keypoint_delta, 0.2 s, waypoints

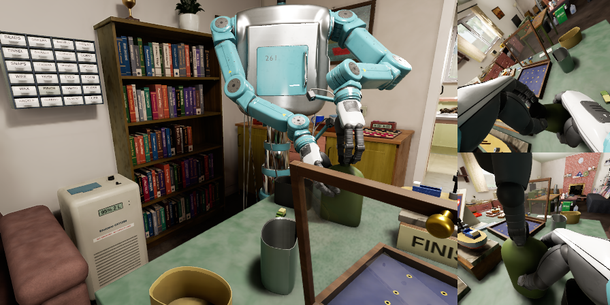R 278 256 605, 58 71 -40, -57 0 -82, 53, tips 15 12 124, 21 80 125, 4 80 125. L 289 171 598, -1 100 1, 8 0 100, 38, tips 16 -20 124, 21 -73 125, 4 -74 125. Base. Camera 350, -1 25 97, 100 3 0

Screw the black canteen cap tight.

R499500500492500488510500513t502529494i500482497m500490498 L500500498461501474540500522t500495500i500505500m500505500 B500500500
